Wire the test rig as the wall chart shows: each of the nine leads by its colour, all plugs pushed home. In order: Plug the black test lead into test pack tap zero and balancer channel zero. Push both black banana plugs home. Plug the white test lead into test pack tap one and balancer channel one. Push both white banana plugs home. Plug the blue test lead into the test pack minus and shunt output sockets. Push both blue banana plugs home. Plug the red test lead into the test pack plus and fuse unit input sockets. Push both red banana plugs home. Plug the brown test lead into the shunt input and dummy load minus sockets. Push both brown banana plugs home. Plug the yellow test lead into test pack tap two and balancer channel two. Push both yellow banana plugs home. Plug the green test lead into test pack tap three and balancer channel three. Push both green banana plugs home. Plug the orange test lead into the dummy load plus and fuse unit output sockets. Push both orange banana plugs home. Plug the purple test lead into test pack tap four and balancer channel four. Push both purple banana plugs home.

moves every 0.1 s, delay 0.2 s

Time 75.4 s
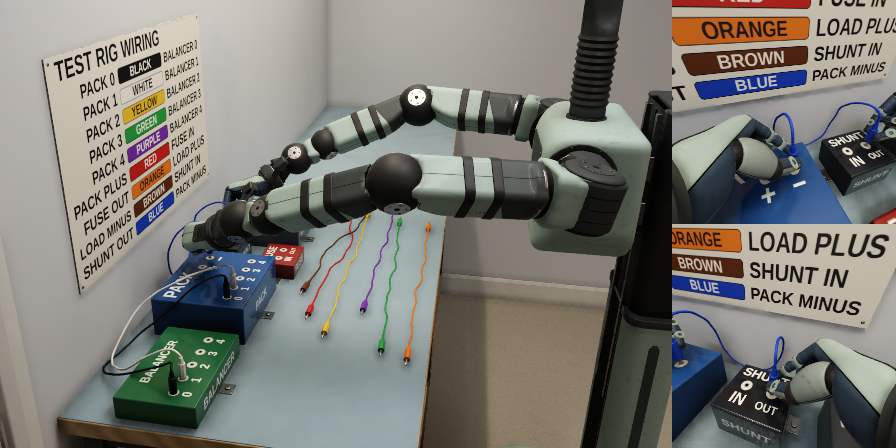C524 R444652591475571434404493528000t514531605i513549606m505538553r491536547e546596624 L439649552506570571599501490000t513469605i513450605m506462553r492464547e523593490

R502503498t499516494 L502504501
R502504498 L502505501
hold
L502505500
hold
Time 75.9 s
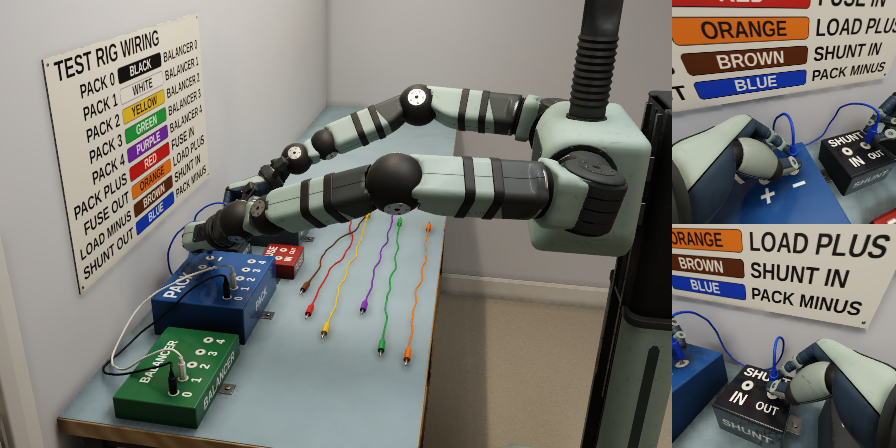C524 R444653591475571434404493528000t514531605i513549606m505538553r491536547e546596624 L439649553506570571599501490000t513469605i513450605m506462553r492464547e523593490

hold
R502500499t499512496i502486495 L502500500t500489496i502511496
Rt500504499i501495499 Lt500496499i501504499
R502498499501500499500t501500500i500501500 L502499500499500500500t500501500i500499500
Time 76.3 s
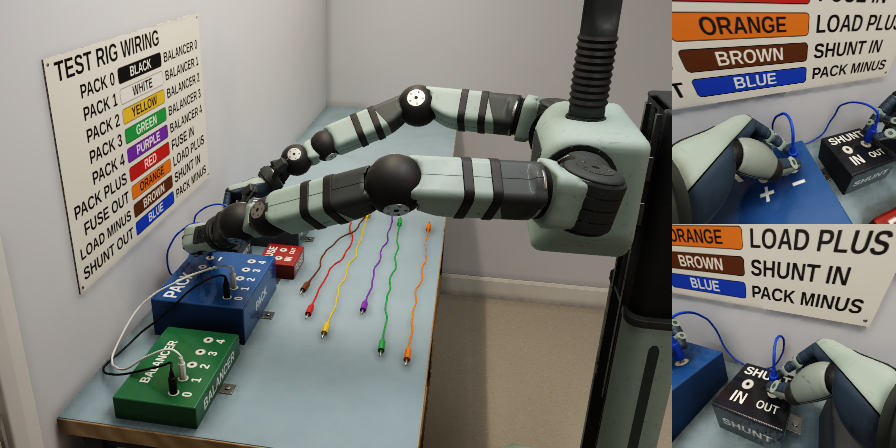C524 R444653591476571434404493528000t514531605i513549606m505538553r491536547e546596624 L439650553507570571599501490000t513469605i513450605m506462553r492464547e523593490

R502497498502500499500t500499500 L503497502497500500500
R501493494506500497500 L503492506493500501500t500501500
R500489491510500495500t500499500i500500499 L504488510489500501500t500501500i500499500
R500486488512500494500t501497499i500502499 L505486512486500501500t500503500i499497500
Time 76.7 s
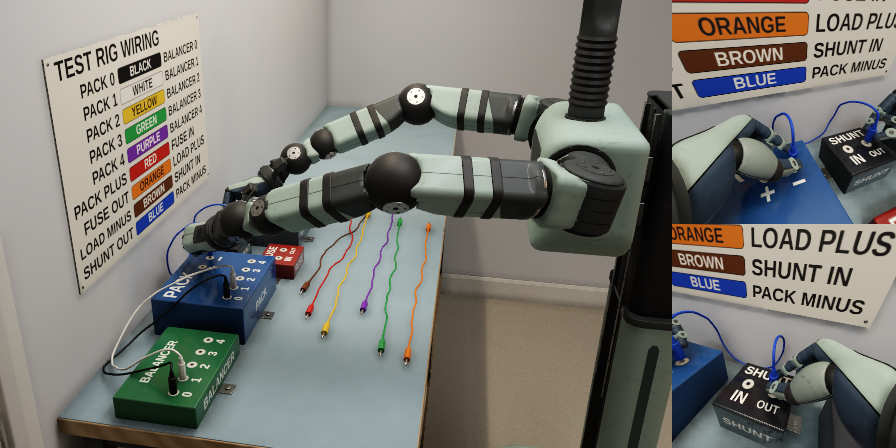C524 R444653591477573435404494528003t513529605i513551607m505538553r491536547e546594622 L439649553507572569599501490003t513471605i513448606m506462553r492464547e523590491

R500488487513500493500t500494499i499506499m500499502r500499502 L506488512485500501500t500508500i499494500m500501502r500501502
R499492488514501493500t499492500i499508500m500499503r500499504 L505491512484500502500m500500504r500501504
R499496489513501494500t499494500i500505500m500499506r500499504 L504496511485500502500i500497500m500502505r500501504
R501505492508500496500t499497500i500502500m500500504r500499505 L503505508491500501500m500500506r500501505
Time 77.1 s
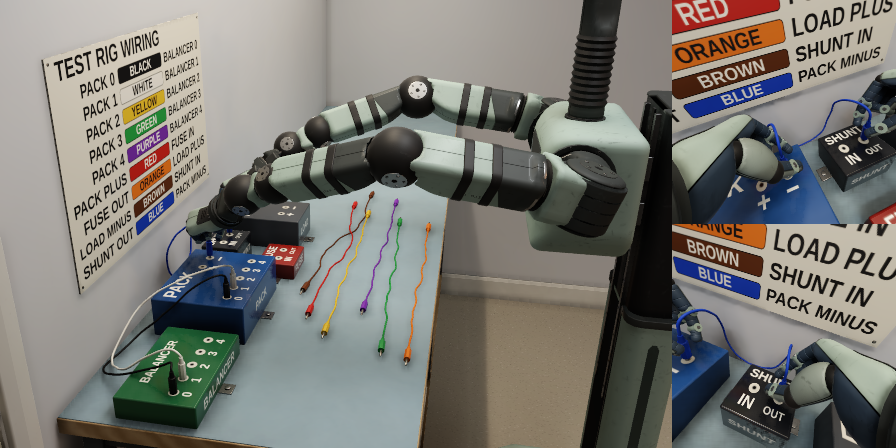C524 R443649586484585449404498527008t514526604i513554606m505538553r491535548e544589611 L440645557506584553599500489009t513475605i513444606m506463554r492465548e525582500

R502513497m500500502r500499504 L502513503r500501504
R503518499i500499500m500500503r500499504 L502517500499500500500m499499504r500501503
R503519499 L503518500r500500502
R503517499m500500504 L503517501m499499504
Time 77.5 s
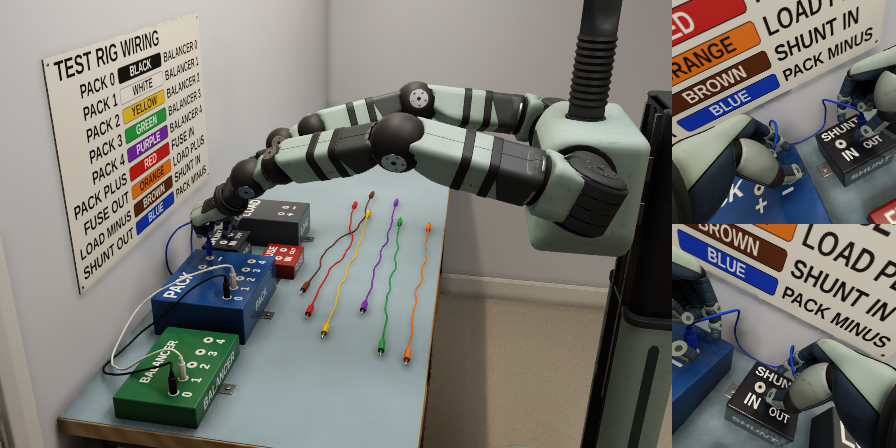C524 R443651584488590458404500527014t513521604i513558606m505537557r491534553e543591606 L441647559504590544599501489013t513479605i513442606m506464559r492466553e525582505

R503516499m500500505 L502516500m500499504
Rm499500506 L502515500m500499505
R502515499
Rm499501507 L501514500m500499505r500500501
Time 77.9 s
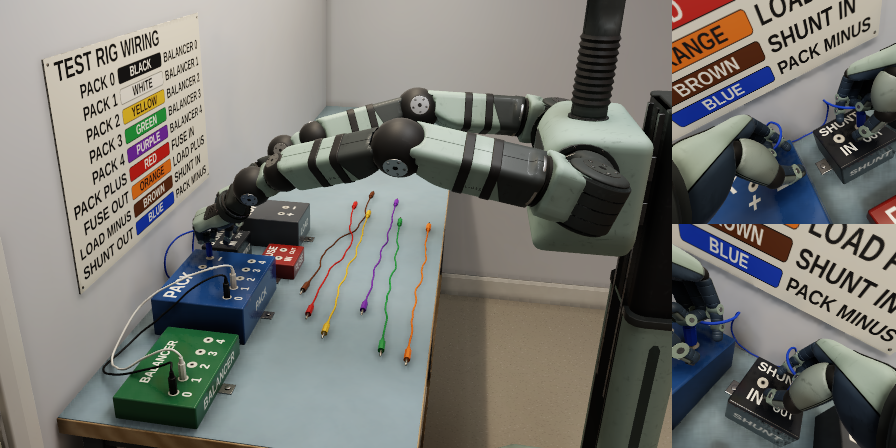C524 R443654584487590458404498527013t512521604i513557606m506536557r491533555e543594605 L441650560503590543599502489014t513479605i513442606m505463560r492466555e525584506

Rm500501508 Li500501499m500499505
Rm500501509
R502510499m500502509 L500508500m500499505
R501499500m500503509 L500497499
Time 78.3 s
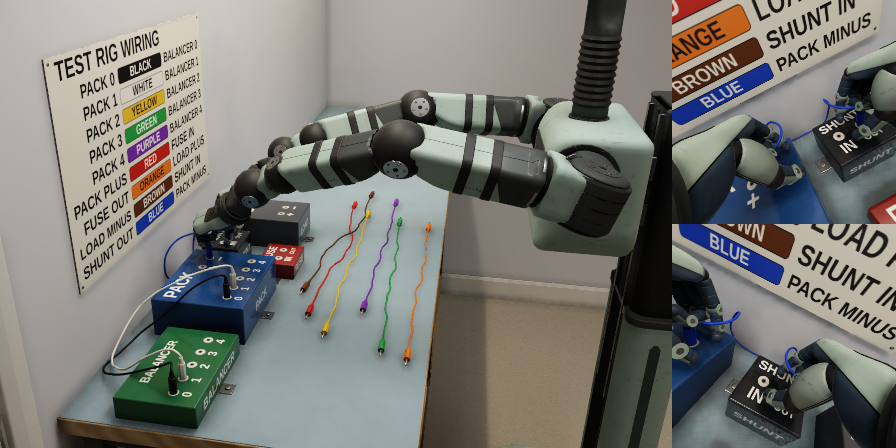C524 R443654584487590459404498527013t512521604i513557606m505536559r491533555e543595605 L441651560503590543599502490013t513479605i513442606m505464561r492466555e525585506

R500485501m500503509 L499483498r500500501
R500466501 L499465498
R502451500m499503504 L501452499
R505449500m500502499 L504450500i499501501m500500499
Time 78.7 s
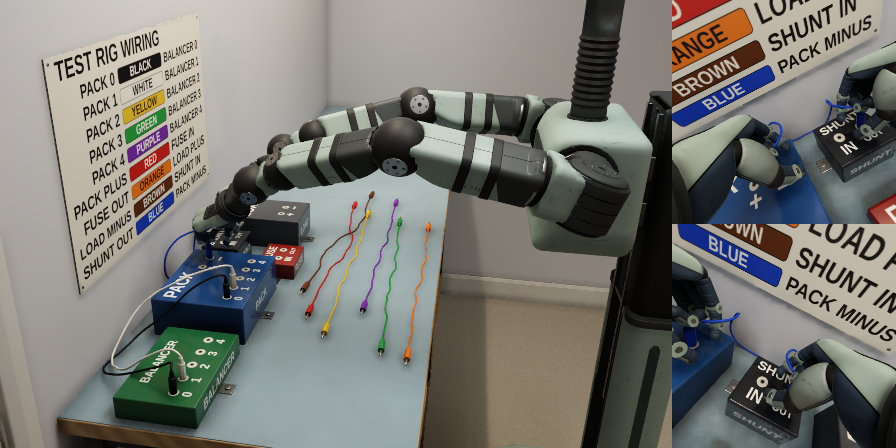C524 R443651584489590458404500527013t512521604i513557606m505536567r491533555e544590605 L440647559504590543599500490013t513479605i513443605m505463565r492466556e526580505

R505457500i500500499m500501496 L505458500m500500497
R503475500m500500496 L503475500
R502491500m500499498 Li500501500
Rm500499498 Lm500501499
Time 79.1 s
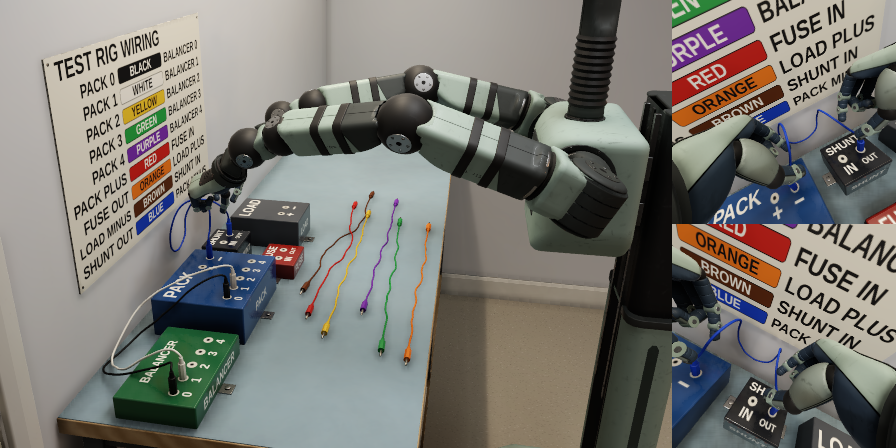C524 R443634584488590458404500527014t512521604i513557606m505539568r491533555e545581606 L441630559504590544599500489014t513479605i512443606m505463565r492466556e528573505

hold
hold
Rm500499498
R504499501
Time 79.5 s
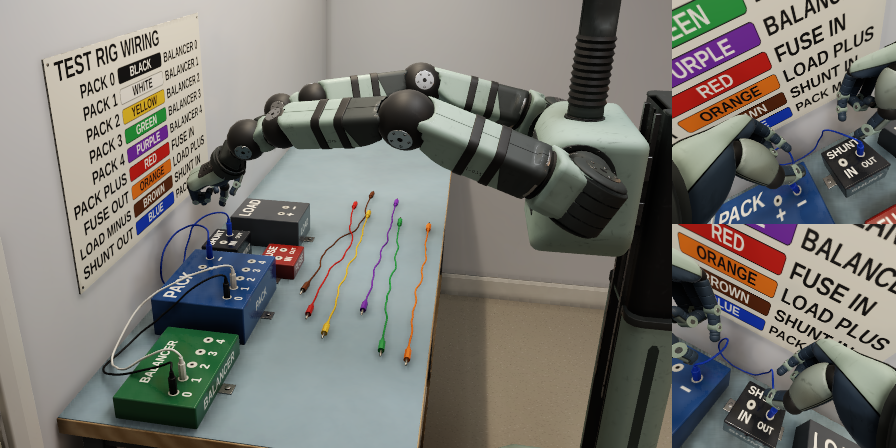C524 R443632584489590458404501527014t512521604i513557605m505538565r491533555e546580605 L440628559505590543599500489013t513479605i512444606m505463563r492466556e529572505

L503499499
Rm500499499
R503499500
hold
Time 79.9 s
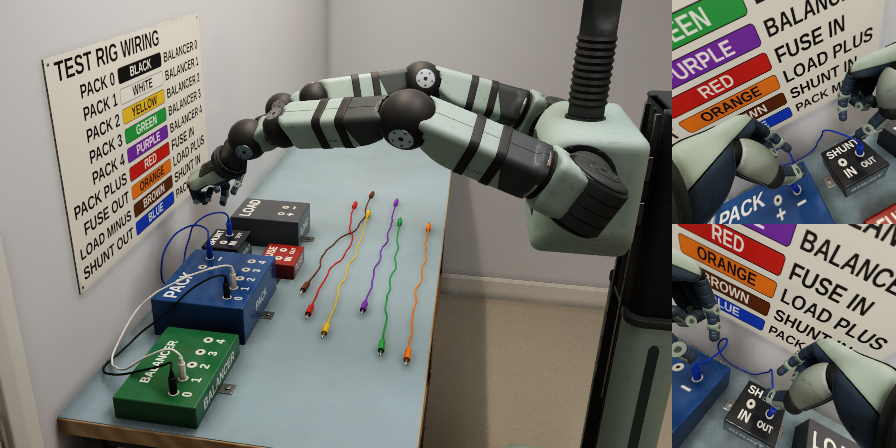C524 R443632584488590458404500527013t512521604i513557605m505537563r491533555e546580606 L441628559505590544599500489013t513479605i512444606m505464563r492466556e529572505

R503499500
R510502506504500499500 L506502495496500501500
R522506517511500498500 L515506487489500502500
R535508528517500496500 L524510479483501503500
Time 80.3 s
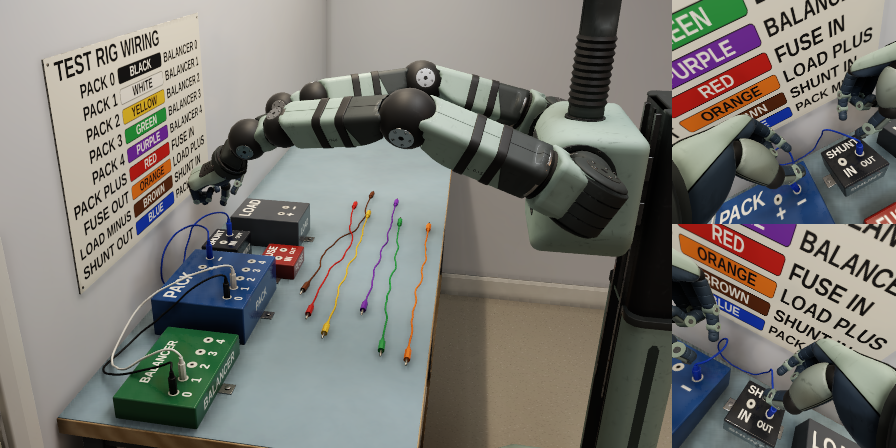C524 R444632584489590458404500527013t512521604i513557605m505537563r491533555e546578606 L441628559504590543599500489013t513479605i512444606m505464563r492466556e529571504

R544510535521499495500 L531513473478501503500
R547512538524498494500 L533515470475501503500e515477507
R548515540526498493500e515474497 L533517469474502504500
R548517540526499493500 L532519468473502504500
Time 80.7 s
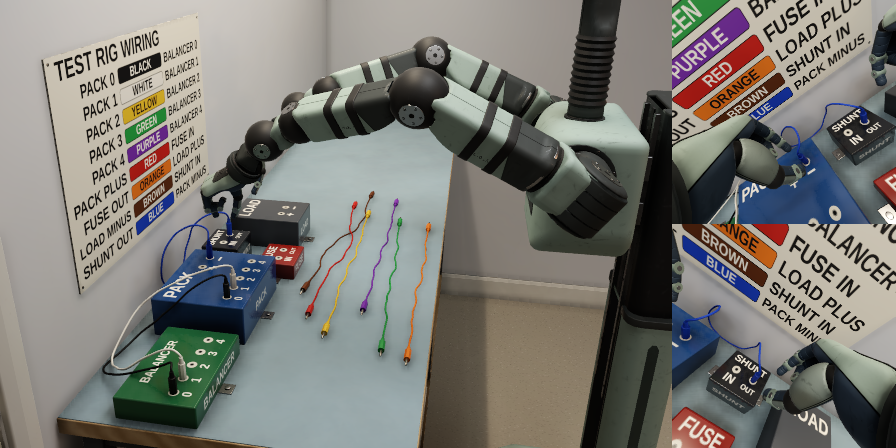C524 R455635595493597478403499526013t512521604i513557605m505537563r491533555e552566609 L449632551502597523599501488013t513479605i512444606m505464563r492466556e534562504

R549517540526499494500 L533520467473501504500
R549517540526499494500 L533519468474501504500
R549517539526499493500 L533519468474501504500
R547518538524499493500 L532520469475501503500
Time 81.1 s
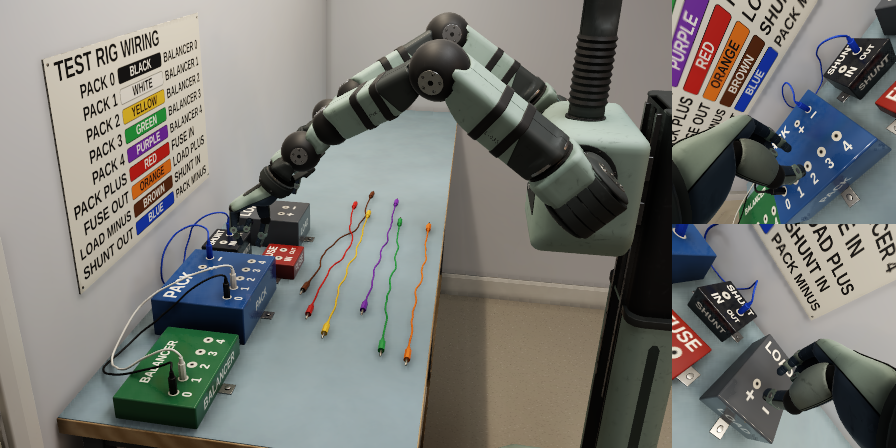C524 R475642613502599514403498523013t512521604i513557605m505537563r491533555e559555607 L462640536496599486599502485013t513479605i512444606m505464563r492466556e541554510

R543518536523499494500 L530521471476501503500
R538517532521499495500 L526519474479501503500e498513519
R535516528519499495500 L524518476481501503500e491516509
R530515523516499496500e489514499 L520517479484501502500e487519504
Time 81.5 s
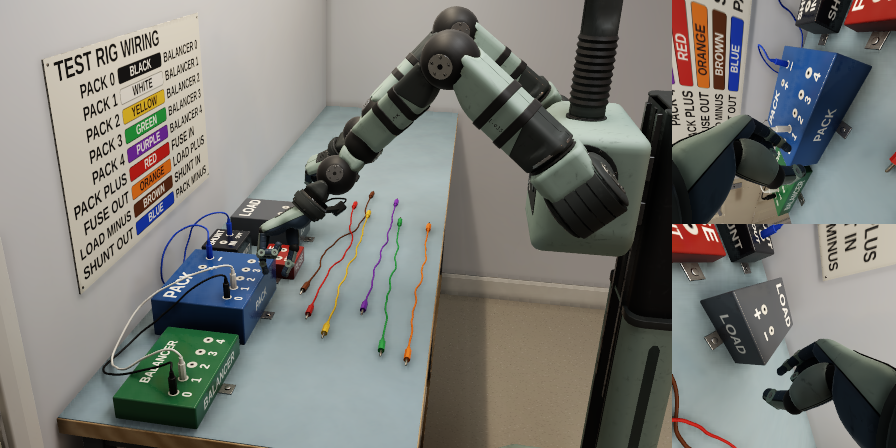C524 R495649630509588548402499521013t512521604i513557605m505537563r491533555e560553600 L475648522491587452599501483013t513479605i512444606m505464563r492466556e545553521

R525516519513499497500e488516505 L517517483487501502500e486520504
R517513513508500498500 L512513490491500501500e489517503
R508506507504500499500 L506506496
hold
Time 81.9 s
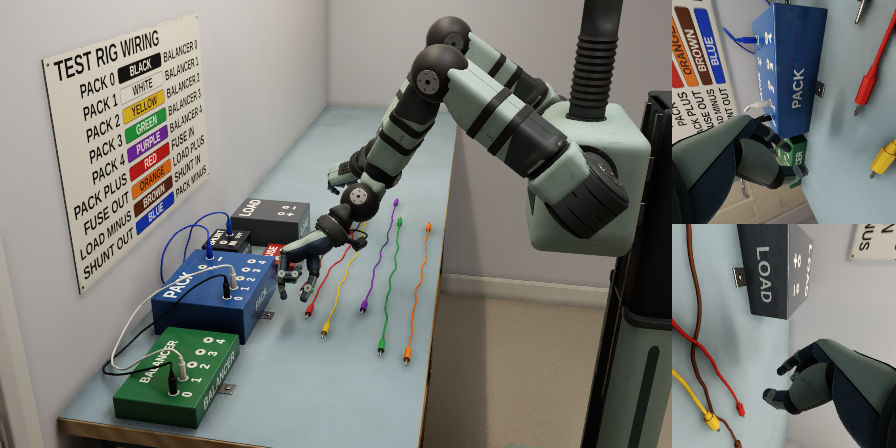C524 R507655641512573567402500519013t512521604i513557605m505537563r491533555e556558598 L483654513487573433598501481013t513479605i512444606m505464563r492466556e541560524

hold
hold
hold
hold
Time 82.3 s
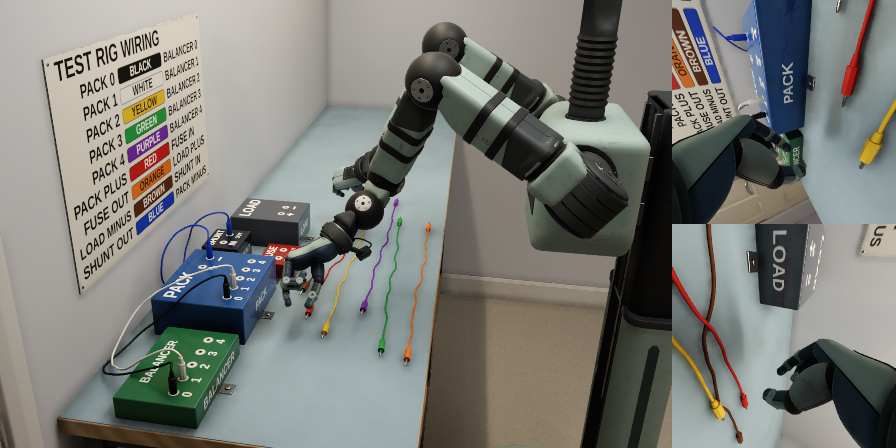C524 R509656643513571569402500518013t512521604i513557605m505537563r491533555e555559598 L484656512487571431598500481013t513479605i512444606m505464563r492466556e540562524

R499500499 L500501500
R498501499 L499501499
hold
hold
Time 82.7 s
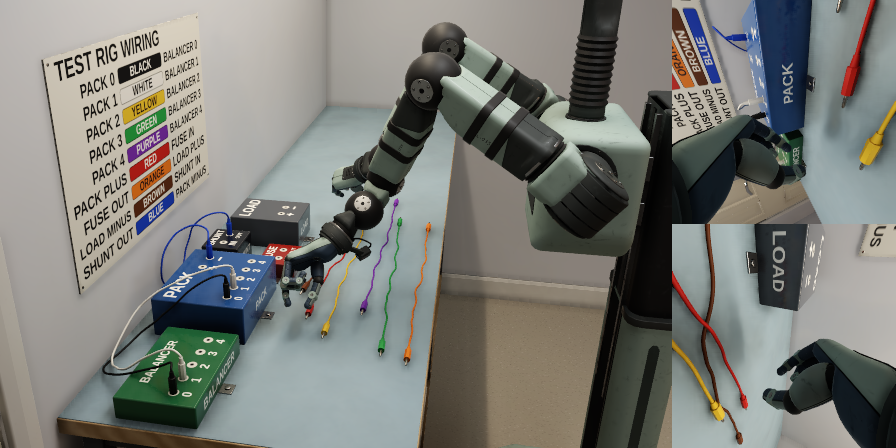C524 R508657643513571569402500519013t512521604i513557605m505537563r491533555e555560598 L484656512487571431598500481013t513479605i512444606m505464563r492466556e540562524

hold
hold
B500492500
L501500500 B500478500
B501462500
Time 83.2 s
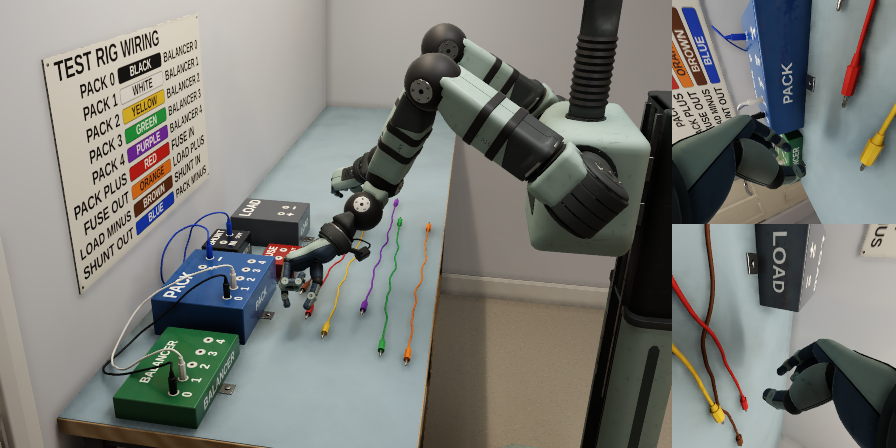C524 R508657643513571569402500519013t512521604i513557605m505537563r491533555e555560598 L484656512487571431598500481013t513479605i512444606m505464563r492466556e540562524

B501454500
B501453500
B500461500
B500476500
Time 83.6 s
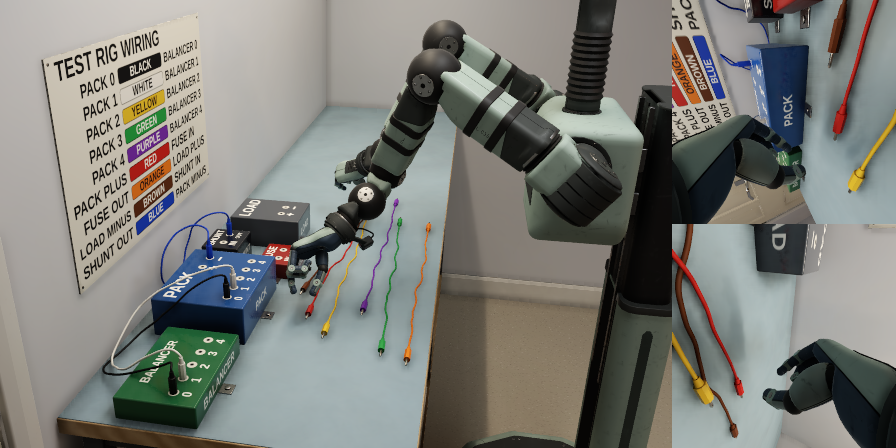C524 R511657658513571569402500519013t512521604i513557605m505537563r491533555e557560611 L486657528487571430598500481013t513479605i512444606m505464563r492466556e542562538

hold
hold
hold
hold
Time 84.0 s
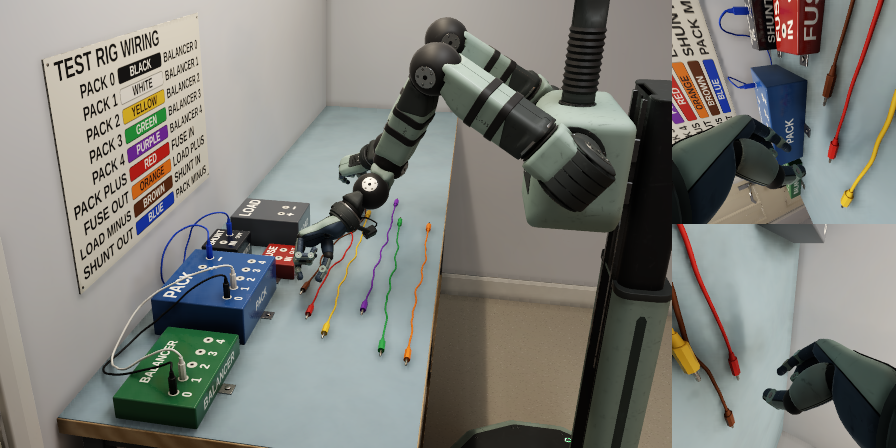C524 R512657666513571569402500518013t512521604i513557605m505537563r491533555e559560621 L488657535487571431598500481013t513479605i512444606m505464563r492466556e544562548

hold
hold
hold
hold
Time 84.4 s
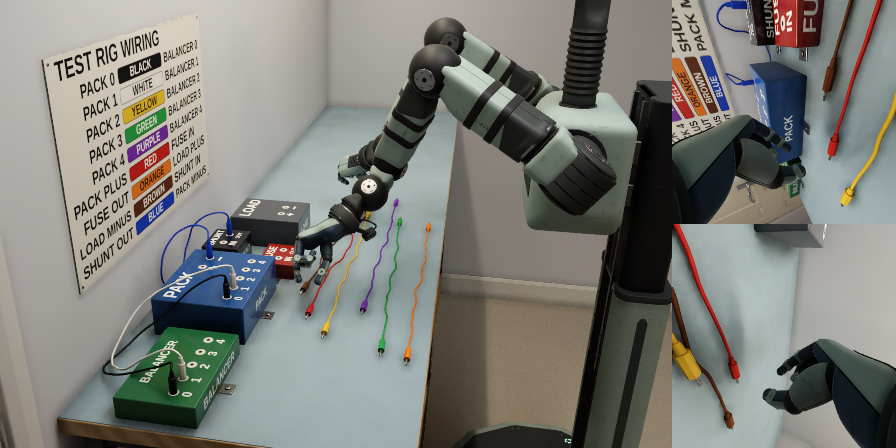C524 R512657666513571569402500519013t512521604i513557605m505537563r491533555e559560621 L488657536487571431598500481013t513479605i512444606m505464563r492466556e544562548

hold
hold
R501511500t500501500 L502511500t500498499i500501499
R501523499i500501500 L502522499
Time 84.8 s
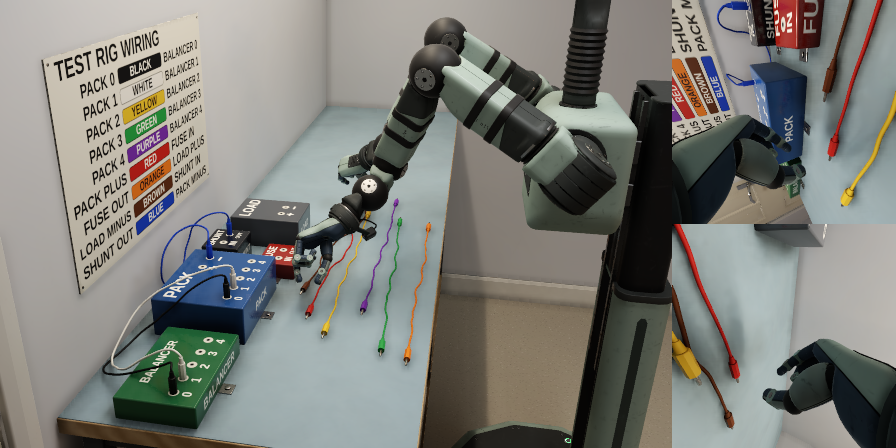C524 R512657666513571569402500519013t512521604i513557605m505537563r491533555e559560621 L488657535487571431598500481013t513479605i512444606m505464563r492466556e544562548

R501528498t500505499i500497500m500500499e486525506 L502527499i500501500e486525501
R501525499t500501500i500501500m500500499e488523511 L501525499t500499500e485524495
R501521499m500499500e490520509 L502521499e488522497
R502517499t500504499i500497499m500500499r500500499e492518504 L502517499i500502500e492518501
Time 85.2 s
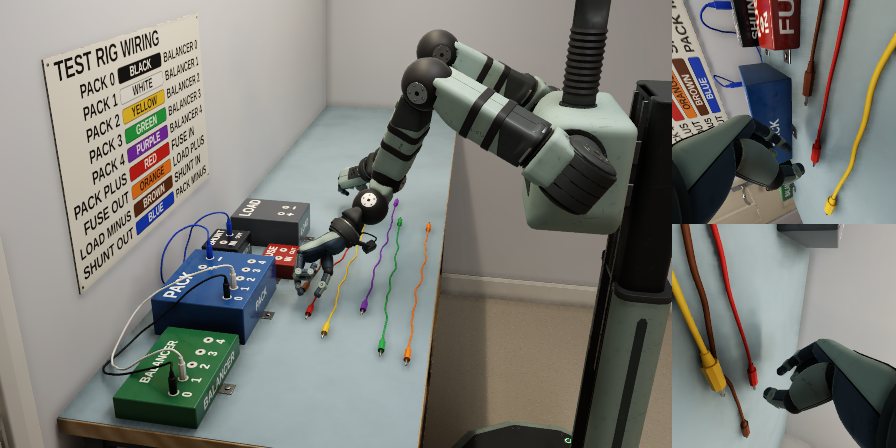C524 R512666666513571569402500518010t513524604i513556605m505537562r491533555e555566622 L488665535487571431598500481010t513477604i512445605m505464563r492466556e541568549

R502512499t500500501i500500501m500500501r500501500 L502511499t500496500i501505500
R502508500t500503501i500498501 L502508499i501506500
R500504500t500503501i500498501m500500501r500500501 L501504500t500496500i501506500
Rt500505500i500496500 Lt500496500i501506500
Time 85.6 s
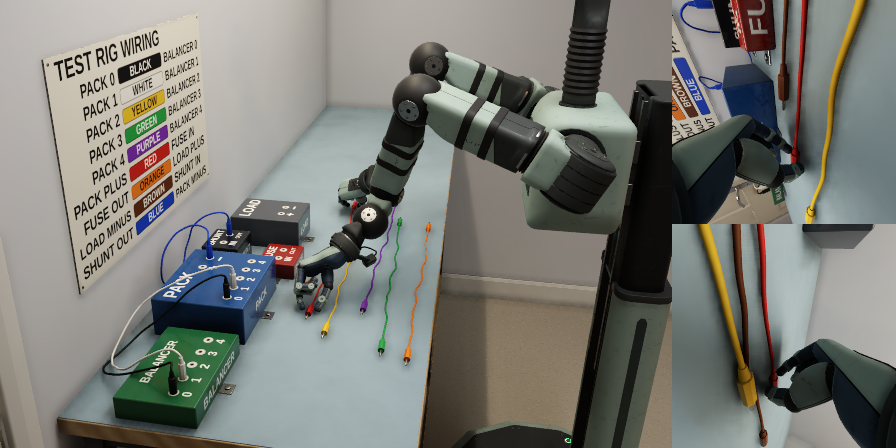C524 R513672665513571569402500518008t512525605i513555605m505536562r491534555e552573624 L488672535487571431598500481006t513474604i513448606m505464563r492466556e537576549

Rt501507500i501494500 Lt500496500i501507499
Rt501507500i501494500 Lt500498500i501508499
Rt501506500i501494500 Lt500496499i501508498m500500499r500500499
Rt501503499i501496499 Lt501490497i502512496m500500498r500500497
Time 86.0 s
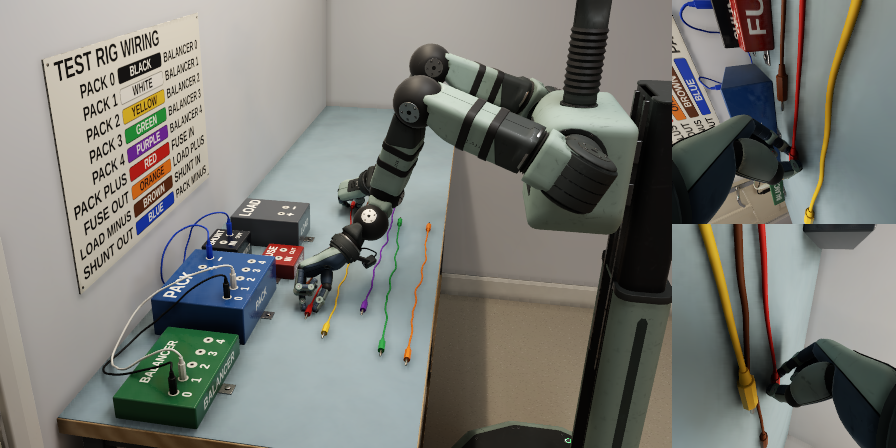C524 R512672665512571570402499518003t512530605i513553606m505536563r491534556e552574624 L488672535486571430598501481002t512472605i513450606m505464563r492466556e537576549

Rt501508497i501491497m500500499r500500499 Lt502486495i503516493m500500497
R503501500500501499500t502513495i502486495m500500497r500500497 L502501500500499499500m500500497
R503492500500505499500t502515494i503484494 L502493500500495499500t502486495i503517493m500500497r500500498
R502481499499511500500t502513495m500500497 L501481501501490499500i503517494m500500497r500500498
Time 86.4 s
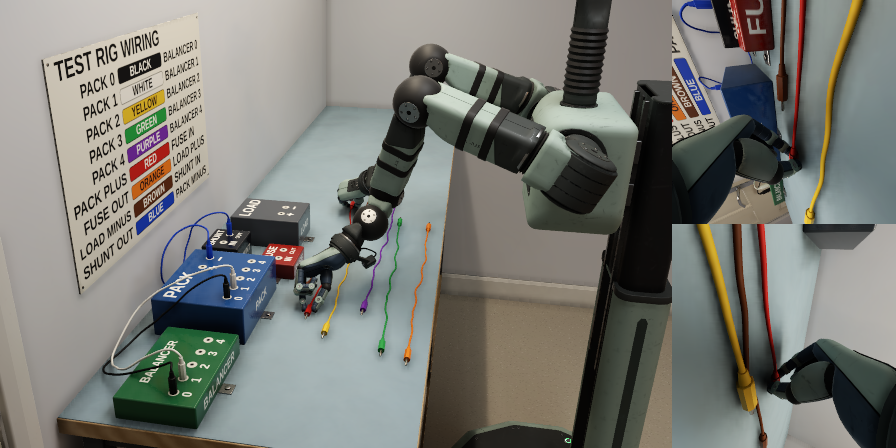C524 R512672665512571570402499518000t512532605i513552606m505537562r491534555e552574624 L488672535486570430598501481000t512471604i513452606m505464560r492466553e537576549

R500467496497517501500t501512496i502486495m500500497r500500498 L499466504503485500500t501488496i502514495r500500498
R500458492495522502500t501508497i501491497r500500498 L499457507505480500500t501492498i502510497m500500497r500500498
R501453488491524504500t501507498i501492498m500500497r500500498 L498454512510478501500t501493498i501508497r500500498
R502452484487525506500r500500498 L497453516514478502500
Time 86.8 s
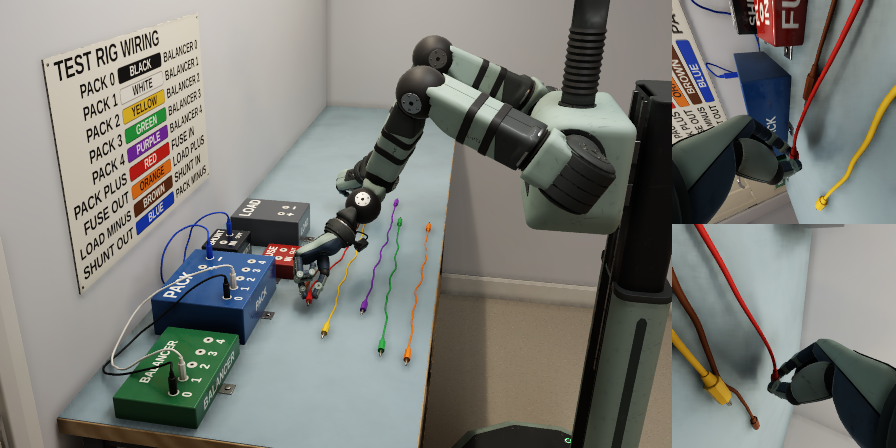C524 R512661664527573563408499540000t512532605i513551606m505537558r491534552e555566622 L488661537501573432600500502001t513471604i513452606m505464557r492466551e540569548

R501454479484523509500m500500498r500501498 L496454518517479503500m500499499r500499499
R500457474483521512500 L495457518520481505500t501492498
R498460468482518515500 L491461518523484507500
R496463464481515517500 L488463516524487510500
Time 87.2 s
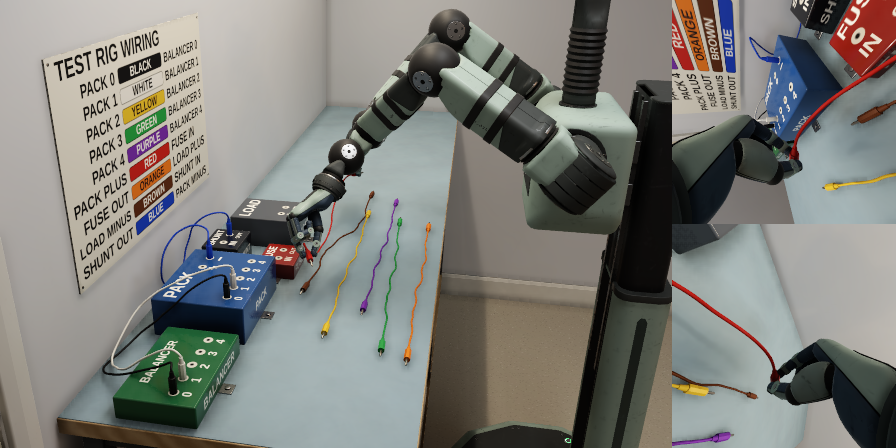C524 R513645656534586539424501565000t512531605i513551606m505537556r491534550e562556624 L487645544514585450596500528002t513472605i513452606m505463555r492466549e543561545

R494466459481512519500 L485466515525490511500
R491469456481508520500 L483469514525492512500
R489473453481505522500 L481473512526495513500
R486475450481502523500 L478475510526498515500
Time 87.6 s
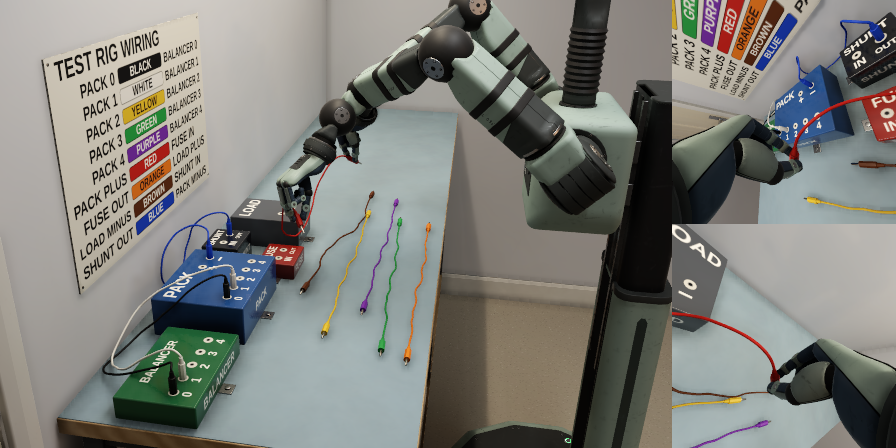C524 R510631640515598509438503579000t512531605i513551606m505537556r491535549e572545629 L481631552507598484589500545002t513472605i513452606m505463555r492465549e546553536

R484477448481501523500 L476477508526499515500
R482479447481500523500e503500508 L474479506527500515500e495507456
R479483446481500523500e496504503 L472483503526500515500
R476485446482500522500e490506494 L469485499526500514500t501491498
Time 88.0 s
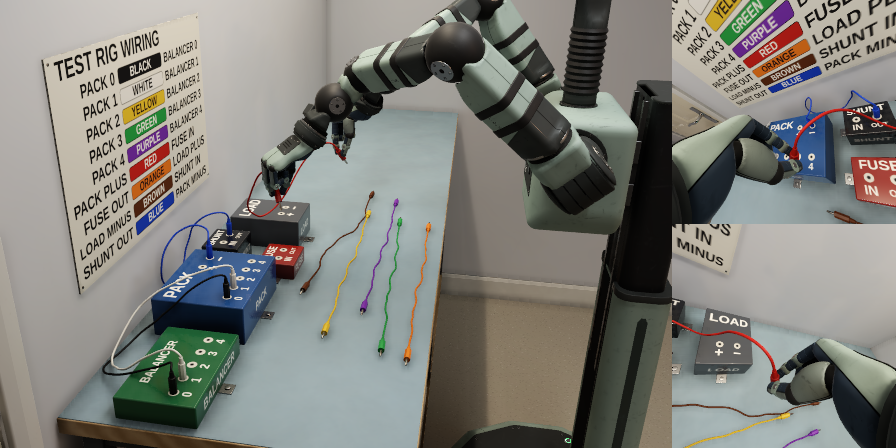C524 R503621618483597482439505579000t512531605i513551606m505537556r491535549e579540633 L471620557487597521587501548002t513472605i513452606m505463555r492465549e547550520

R473487445483500521500e485509485 L466487494524500513500t502489497i502510497r500499499
R469489447485500519500 L464488487521500512500t502488496i502511496m500500499
R465492451489498514500t501509497 L462492478515502509500t502487496i502513496r500499498
R464496459493494508500t502510497i502490497m500501499r500501499 L462496472509506505500t502486495i502515495m500500498
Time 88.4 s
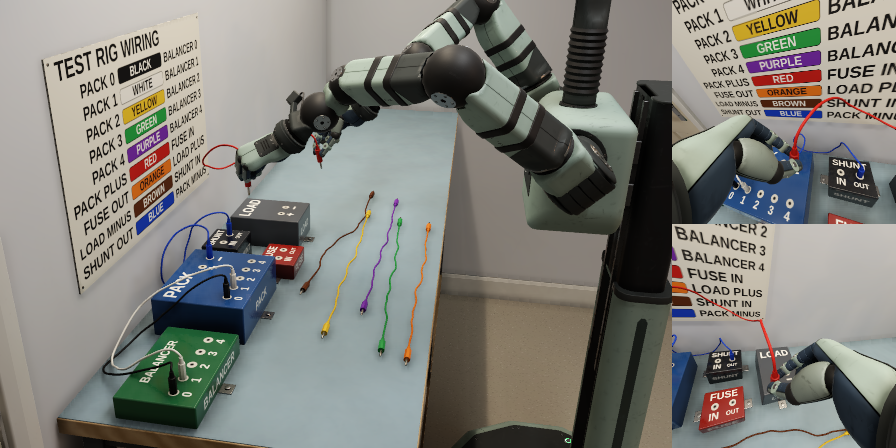C524 R491614595456580459438506578000t512531605i513551606m505537556r491535549e576542632 L456614557470579553587501549002t513472605i513452606m505463555r492465549e544556503

R469509471497485504500t502511496i502489496m500501498 L467506474504515502500t502485495i503516494
R476524483499476502500t502512496i502487496r500501498 L475517479501524501500
R482539491500474501500t502514495i502486495 L483529486500526501500
R487548495500477501500t501515495i502485495m500500499 L488535490500523501500
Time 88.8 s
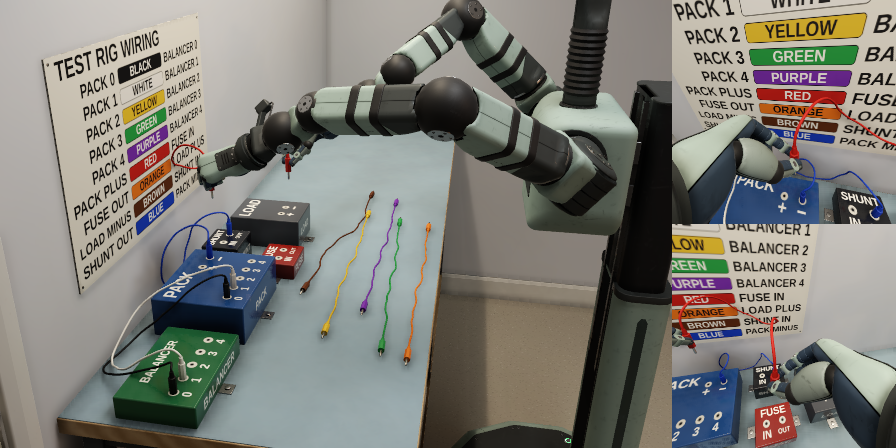C524 R477615578455571446427506568000t512532605i513551606m505538554r491536548e567549624 L441615547474571566593500536001t513471605i514452606m505462553r492464547e541565494

R493551496500484500500i502485494 L493537494500515501500t502487496i500514495
R497548497500492500500 L497535495500508501500t502491498i499509497
R500541498t502511496i502489496 L500530498t502492498i499508497m500500501
R501535500500499501500t501507498i501493498 L501525499r500500501
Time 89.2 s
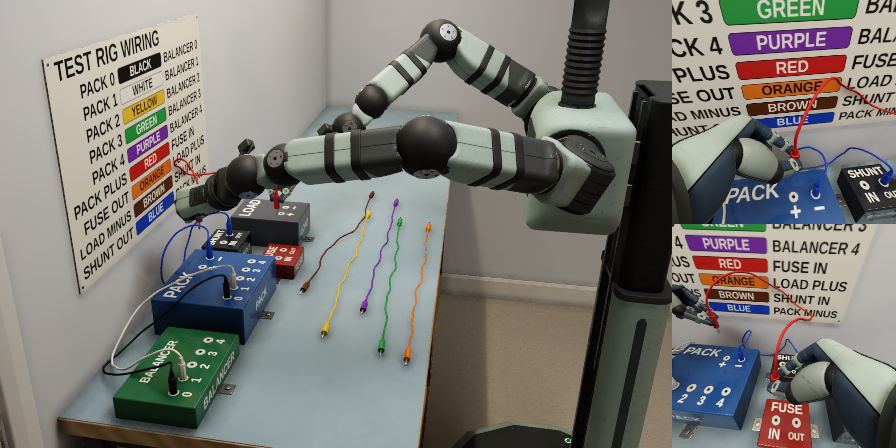C524 R472635575472571435411506545000t512532605i513550606m506538553r491536547e558562631 L437629543493571570600501509001t513471605i516452607m505462553r492464547e535580494

R501528501t501508498m500500501r500500501 L502520501i500508497m500500502
R501522502 L502516502r500501501
R501511501 L501508502
R502504501
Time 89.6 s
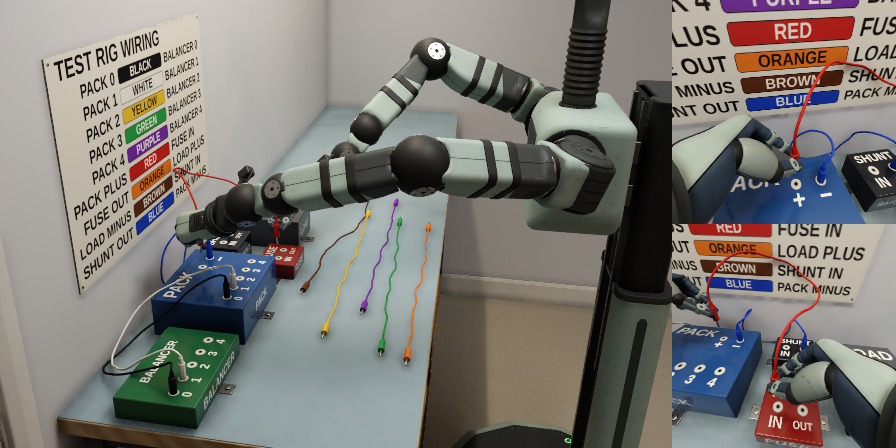C524 R471650574472571435410505544001t512531605i513551606m506538554r491536548e552573630 L436641542494570571600501507002t514472605i513452606m505463554r492464548e532588494

hold
hold
hold
hold
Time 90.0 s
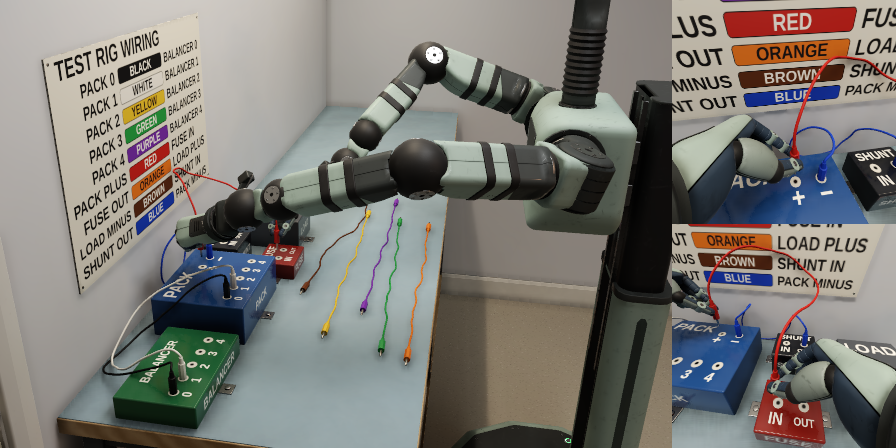C524 R472651574472571435410505544000t512531605i513551606m506538554r491536548e552574630 L436641542494570571600501507002t514472605i513452606m505462555r492465548e532588495

R501498502 L502499501
L503498501
hold
R502499501
L502499501
hold
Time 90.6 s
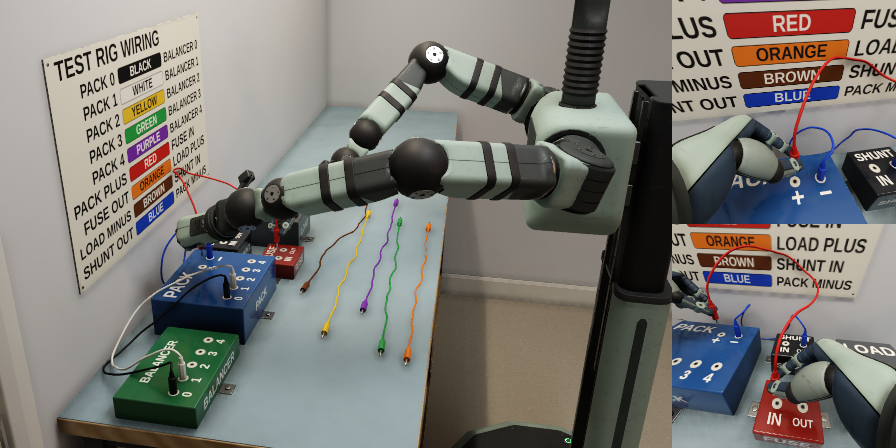C524 R472651575472571435410505544000t512531605i513551606m506538554r491536548e552573630 L437641542494570571600501507002t514472605i513452606m505462555r492465548e532588494

R502503501501500500500 L502503501500500501500
R503510502503500502500 L502511501500500503500
R503513502503500502500 L502514501499500503500
R503511502 L501511501
R502507501 L502507501500500501500
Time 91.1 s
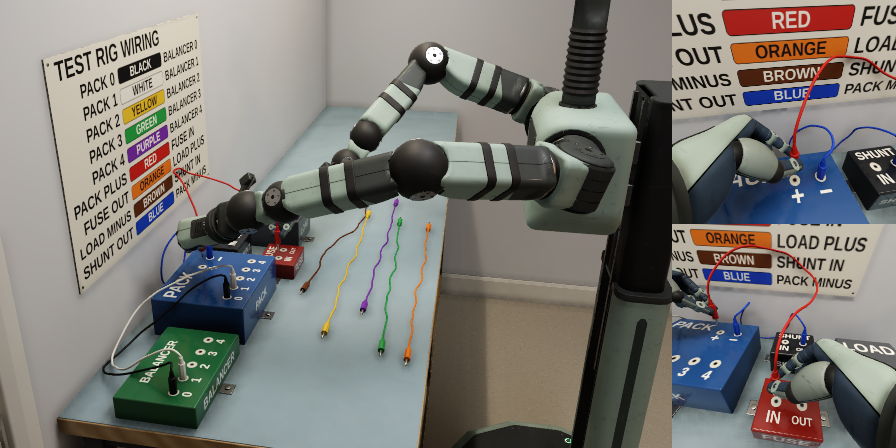C524 R472653575472572436410504544000t512531605i513551606m506538554r491536548e552574629 L437643543493570571600503507002t514472605i513452606m505462555r492465548e532589494

R502506501 L502505501
R501504501 L502503501t500492497r500500501
hold
hold
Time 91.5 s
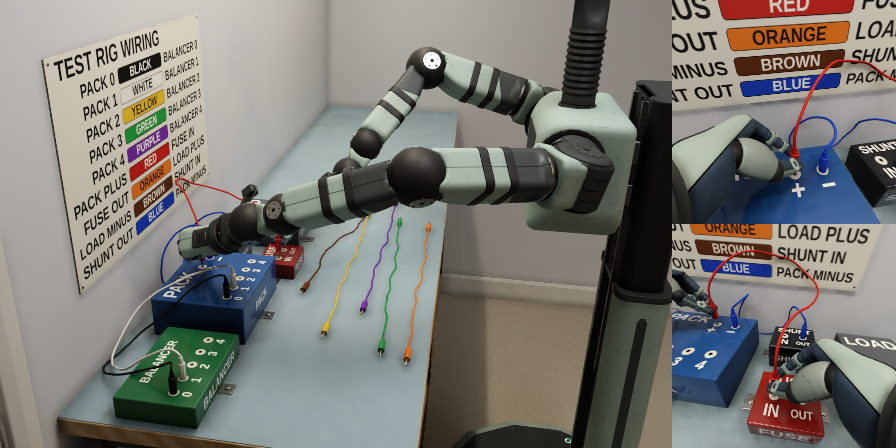C524 R472657575471572437410502544000t512531605i513551606m506538554r491536548e551576629 L436647543491570571600505507002t514472605i513452606m505462555r492465548e532592494

hold
R502499500 L502500500
R502500500 L502501500
R502501500 L502502500
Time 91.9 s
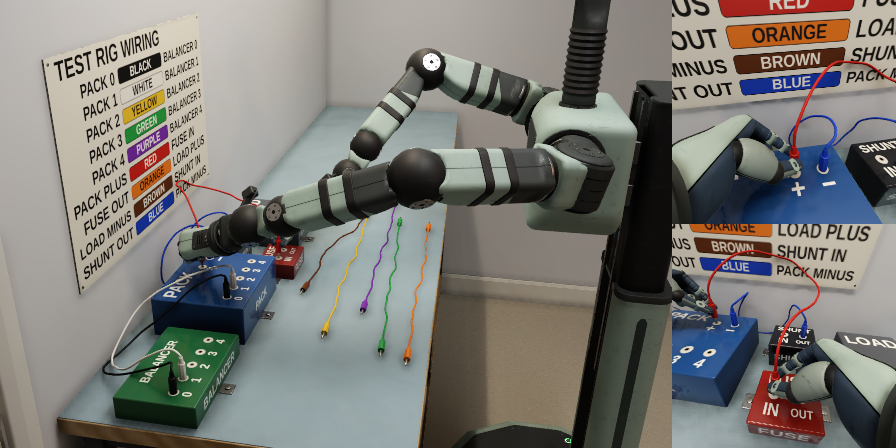C524 R472657575471572437410502544000t512531605i513551606m506538554r491536548e551577629 L436648543491570571600505507002t514472604i513452606m505462555r492465549e532592494

R502502500 L502502501
R501503500 L502503501t500490497i502509497r500500499
R501503501 L502504501t500489497i502511497m500500499
R501504501t501509497i502490497 L502505501t500488496i502512496r500499498
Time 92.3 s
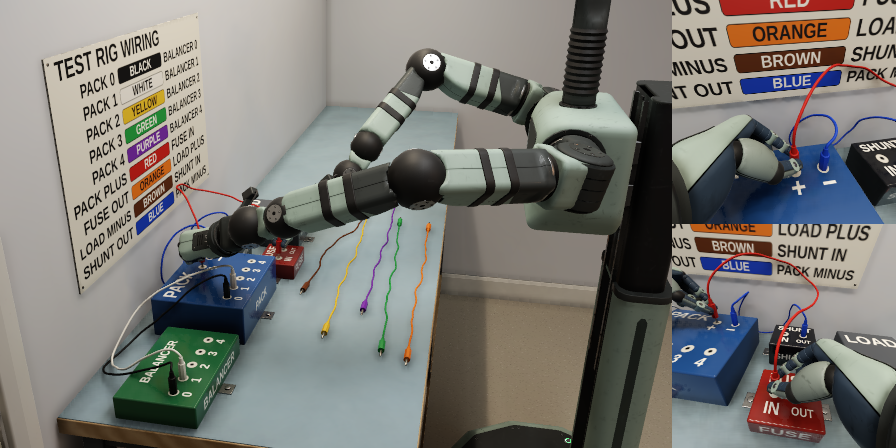C524 R473658575471572437410502544000t512531605i513551606m506538554r491536548e551577628 L437648542491570571600505507002t514471604i513452606m505462555r492465549e532593494

R501504501t501510496i502489496 L502505501t500487496i502514495m500500498
R501504500501500500500t501512496i502488496r500500499 Lt499486495i502516494
Rt501513495i502487495m500500499 Li502516494
Rt501515495i502486495
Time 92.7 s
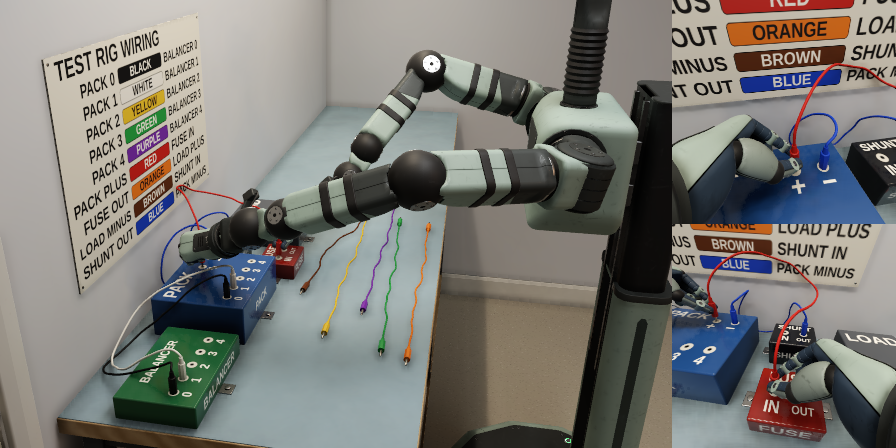C524 R472659575471572437410502544000t513532605i513551606m506538554r491536548e550578628 L437649542491570571600505508001t514471604i514452606m505462554r492464548e532593494

R501501501i502485495
hold
L502505502
L503506502
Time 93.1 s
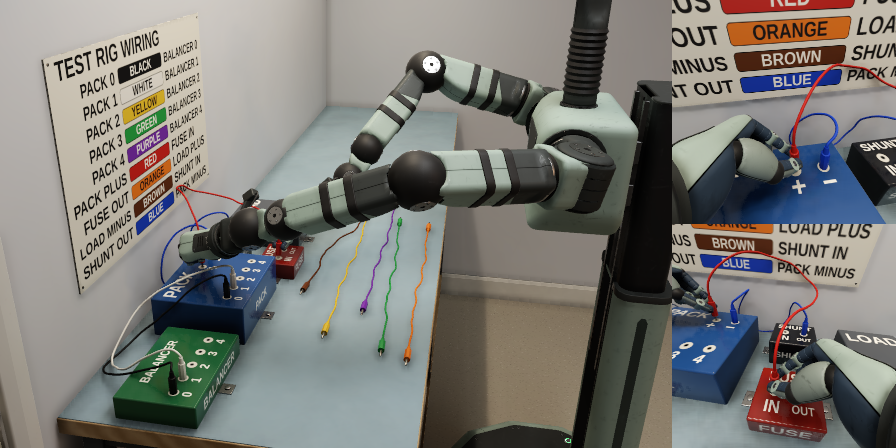C524 R472659575471572438410501544000t513532605i514551606m506538553r491536547e550578628 L437649542491570571600505508001t514471604i513452606m505462553r492464547e532593494

hold
L502503501
hold
hold
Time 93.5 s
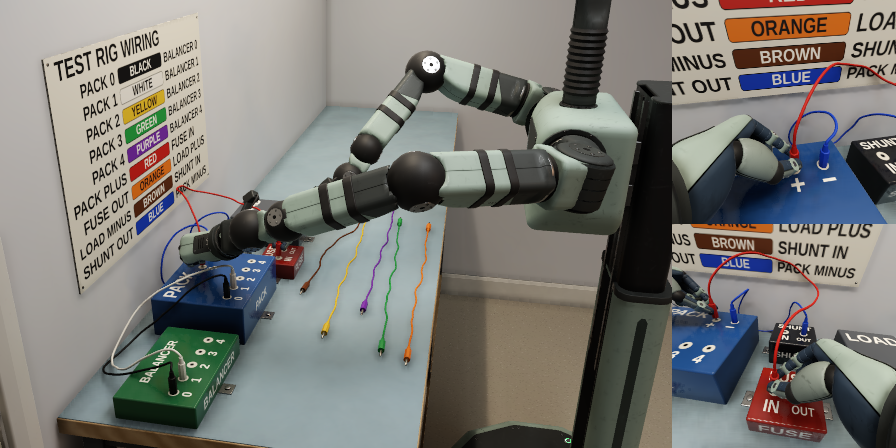C524 R472659575471572438410502544000t513532605i513550606m506538553r491536547e550578628 L437650543491570571600505507001t513471604i513452606m505462553r492464547e532593494

Rt501511496i502489496 L502501501t500489497i502512496
Rt500504499i500496499 L503500501t500496499i501504499
R501499500t500499500i500501500 L503499502499500499500t500501500i500499500
R501497499502500499500 L502497503497500499500
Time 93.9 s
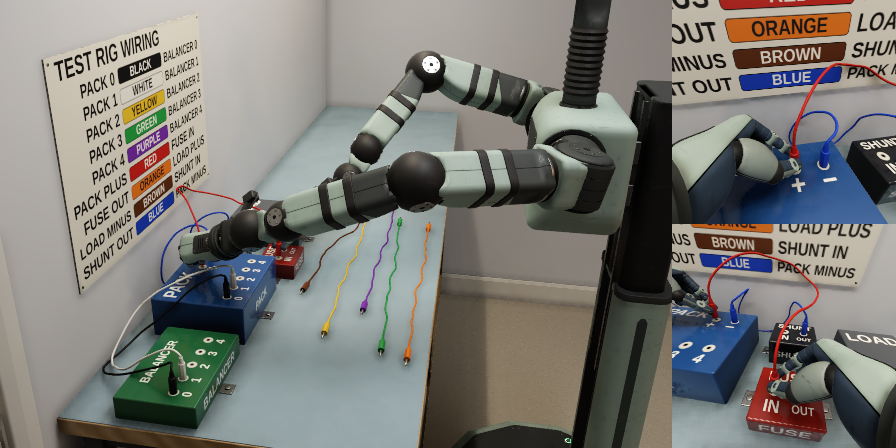C524 R472659575471573438410502544000t513531605i514551606m506538553r491536547e550578628 L437650542491570571600505507001t513471605i513452606m505462553r492464547e532593494

R499493496506500498500t500499500i500501500 L502493507493500499500t500501500
R498489492509500496500t500499500 L503488511489500498500t500501500i500500499
R497487489511500495500t500497500i499502500 L503486514486500497500t500503500i499498500
R497489489513500495500t500493499i499505499m500499502r500499502 L503487515485500497500t500506500i499492499m500500502r500501502
